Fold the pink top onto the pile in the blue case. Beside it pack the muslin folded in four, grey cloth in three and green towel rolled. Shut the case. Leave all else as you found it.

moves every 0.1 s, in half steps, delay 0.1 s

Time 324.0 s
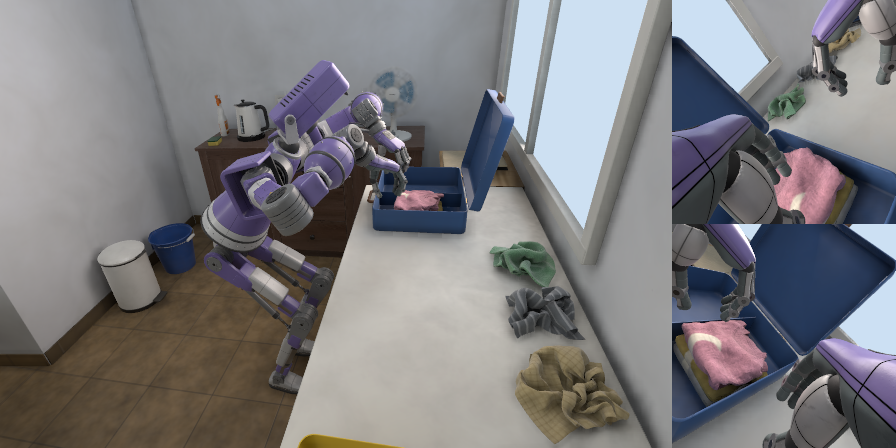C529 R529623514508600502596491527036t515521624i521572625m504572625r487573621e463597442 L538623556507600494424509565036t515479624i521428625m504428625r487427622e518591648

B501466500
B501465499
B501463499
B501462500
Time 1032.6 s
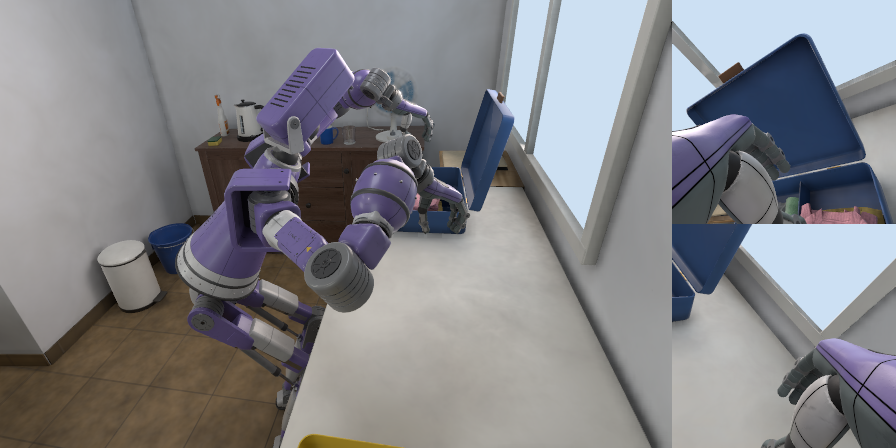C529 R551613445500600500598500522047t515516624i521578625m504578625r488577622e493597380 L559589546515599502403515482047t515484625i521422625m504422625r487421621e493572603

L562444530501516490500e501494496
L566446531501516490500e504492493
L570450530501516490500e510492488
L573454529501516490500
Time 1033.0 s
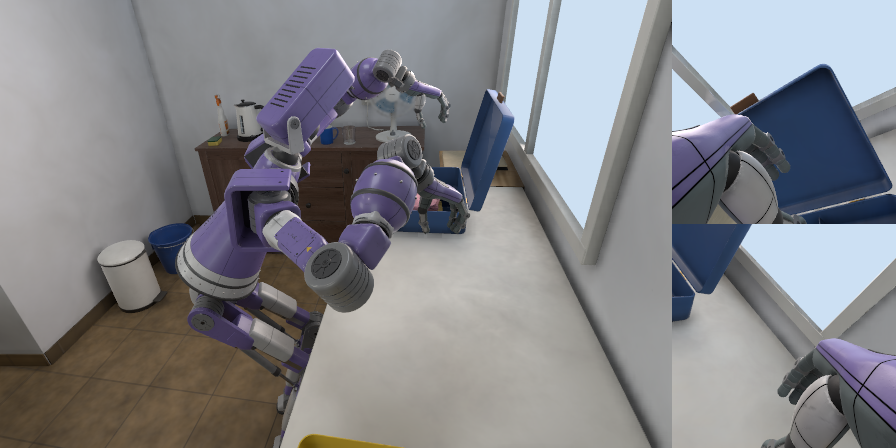C529 R551613445500600500598500522047t515516624i521578625m504578625r488577622e493597380 L571579552520598501402520492048t515484625i521422625m504422625r487421621e494571602

L573458527501514490500
L574460525499514489500
L579460523499514491500
L581464521500512492500
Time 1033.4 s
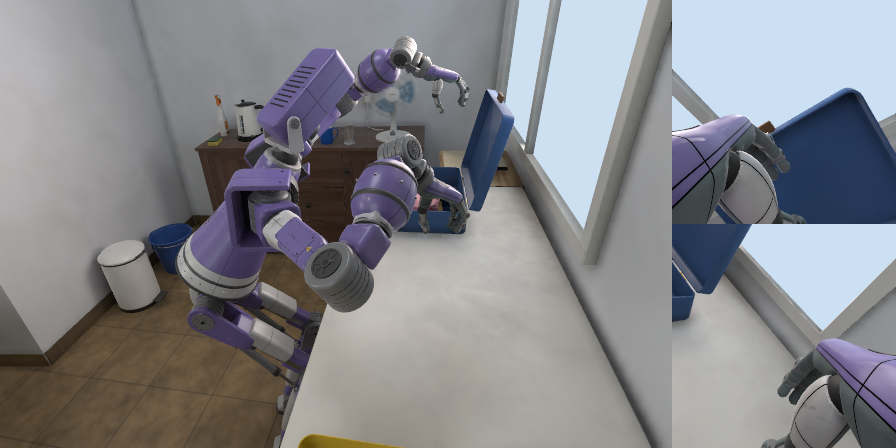C529 R551613445500600500598500522047t515516624i521578625m504578625r488577622e493597380 L588569558527596498404527504048t515484625i521422625m504422625r487421621e501569595

L582468519501512490500
L580472519499512489500
L568478517500510492500
L551484512500508494500
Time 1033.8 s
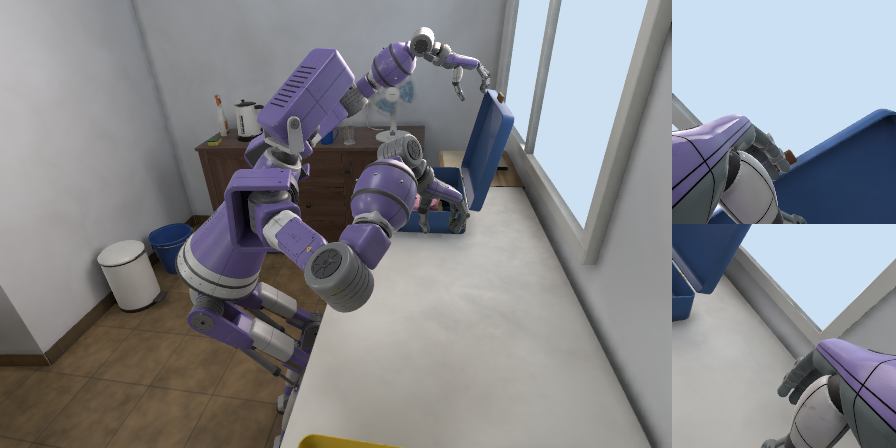C529 R551613445500600500598500522047t515516624i521578625m504578625r488577622e494597380 L603563562532595496406532511048t515484625i521422625m504422625r487421621e507567587

L528492505
L510498501
hold
hold
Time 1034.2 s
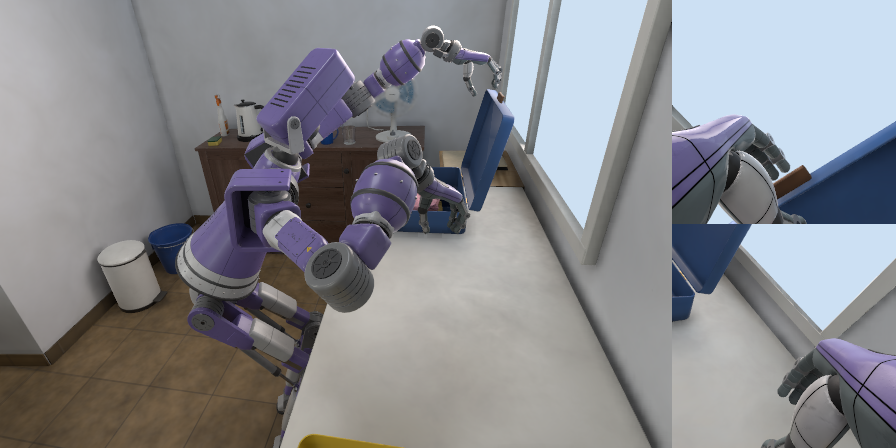C529 R551613445500600500598500522047t515516624i521578625m504578625r488577622e493597380 L610561563534594494407534515048t515484625i521422625m504422625r487421621e511566579

hold
hold
hold
L501500498
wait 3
L506504500
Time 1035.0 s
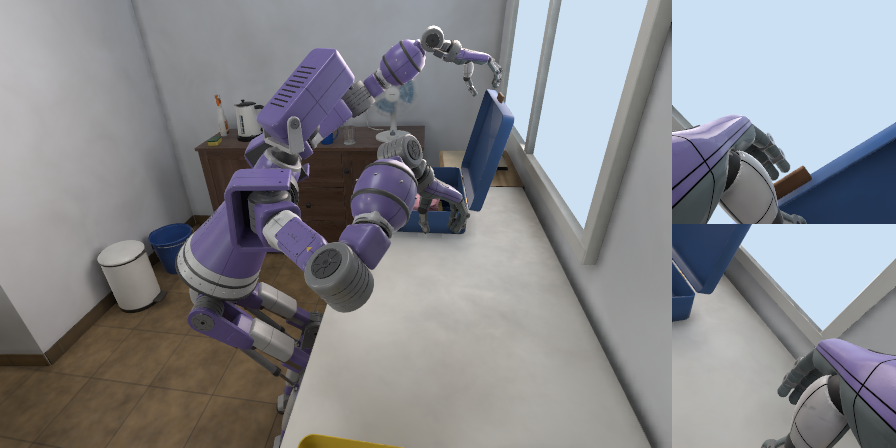C529 R551613445500600500598500522047t515516624i521578625m504578625r488577622e493597380 L610561563534594494407534514048t515484625i521422625m504422625r487421621e511566579

L515506500
L521510498501500498500
L524512497
L526516498501500498500
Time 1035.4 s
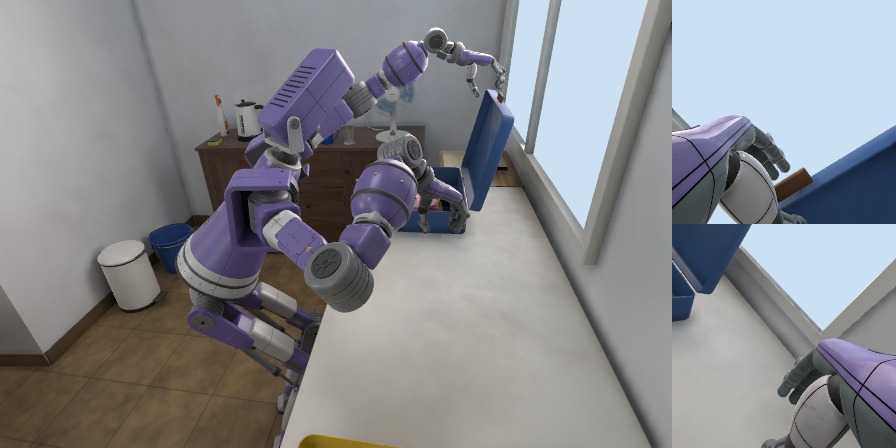C529 R551613445500600500598500522047t515516624i521578625m504578625r488577622e493597380 L614562563535594495407535515048t515484625i521422625m504422625r487421621e513566577

L526514496499500497500
L526516496499500496500
L523518495
L514524496
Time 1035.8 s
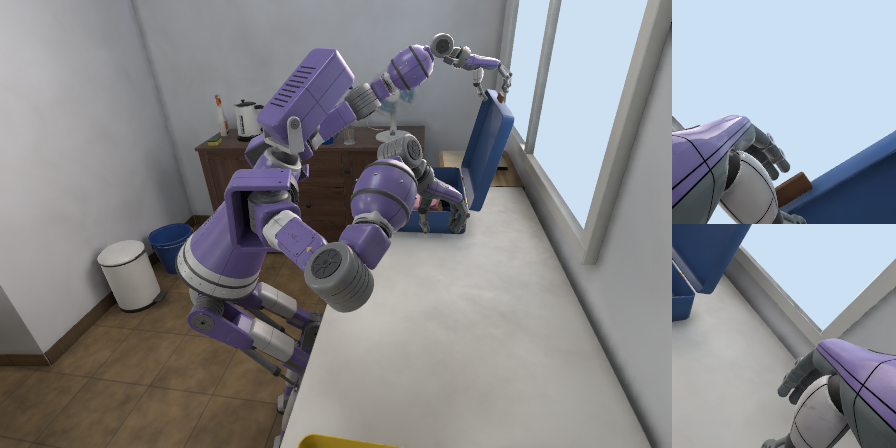C529 R551613445500600500598500522047t515516624i521578625m504578625r488577622e493597380 L619566562536593494408537515048t515484625i521422625m504422625r487421621e516567571

L504524499
L501524503e492514527
L499520502
L498510499
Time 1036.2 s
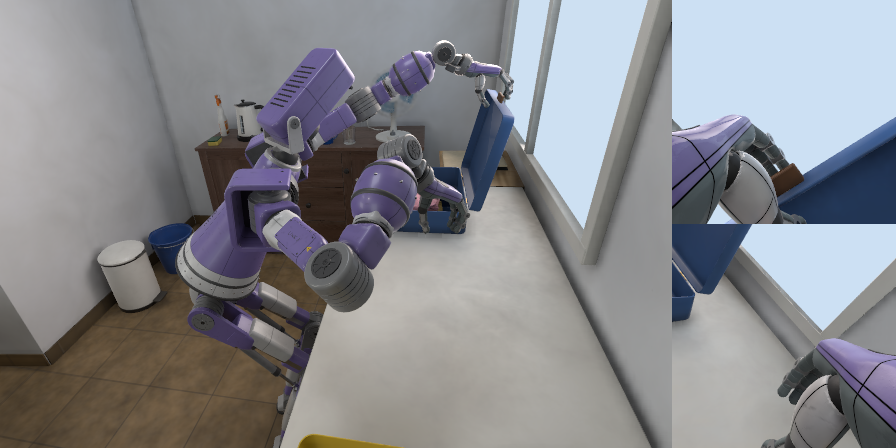C529 R551613445500600500598500522047t515516624i521578625m504578625r488577622e493597380 L620571562537593494408537515048t515484625i521422625m504422625r487421621e515570575

hold
hold
hold
L495496503t500493500i500505500m500505500r500505500
L491492503501500504500
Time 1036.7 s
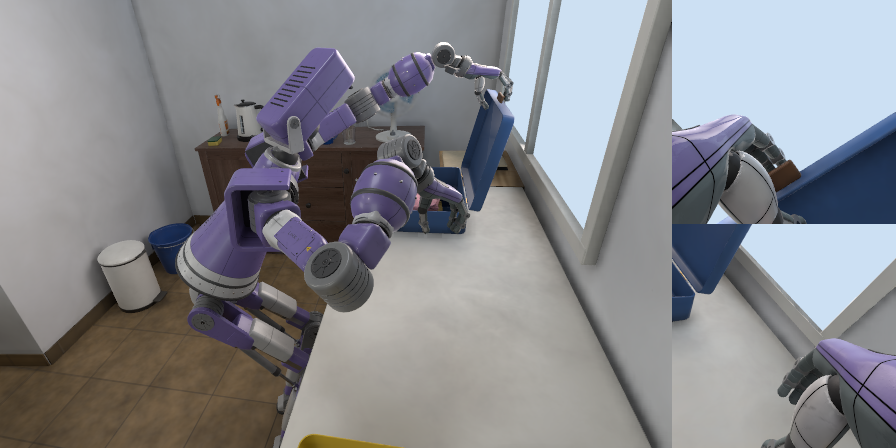C529 R551613445500600500598500522047t515516624i521578625m504578625r488577622e493597380 L620571562537593494408537515045t515483625i521423625m504423625r487422621e515570576

L484488505500500506500t500494500i500505500m500505500r500505500
L480486504501502509500t500497500i500505500m500505500r500499500
L477486507501500509500t501492498i500505499m500503499r500501500
L475488505501500511500t502482495i500509498m500505498r500502500
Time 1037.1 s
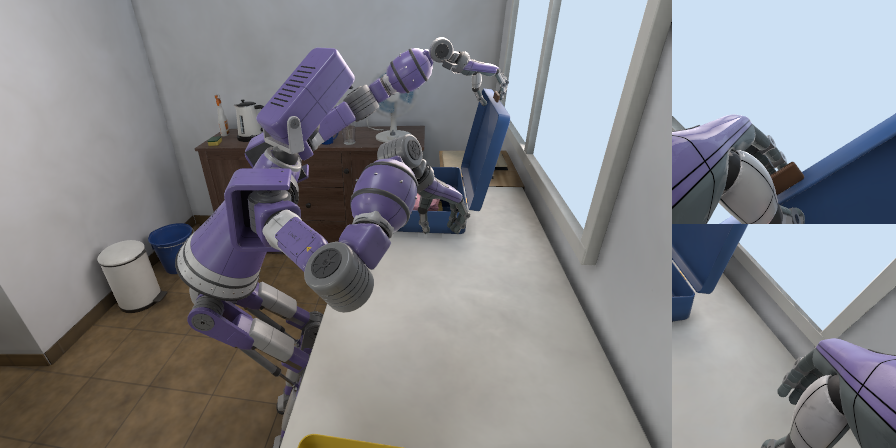C529 R551613445500600500598500522047t515516624i521578625m504578625r488577622e493597380 L616569563531595495406532515031t515475624i521430625m504429625r487425622e514567575

L471490506502500513500t502479493i500511497m500506498
L467490506502500513500t501488497i500507499m500503500r500503500
L467490506503500511500t499512503i500497501m500499501r500503500
L466492508501500509500t499518504i500496501m500498501
